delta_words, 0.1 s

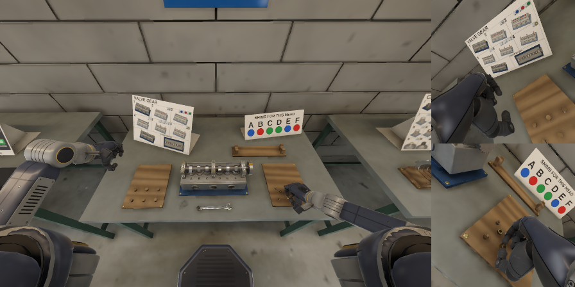R 360 710 264, 0 100 0, -22 0 98, 2, tips 18 34 106, 18 58 108, 6 44 67, -10 40 60, -21 40 54. L -402 499 337, 0 100 0, 1 0 -100, 20, tips 17 -22 106, 17 -72 108, 6 -43 74, -10 -40 66, -22 -39 60. Base. Head 0 49. Camera 741, 0 75 66, 100 0 0

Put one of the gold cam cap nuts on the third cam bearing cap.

R left 23 up 30 away 10 ccw 1 close 2t501505498i501495497m500500498r500501498l500500499 L right 0 open 1i500499500m500500500r500500500l500500500 B500500500
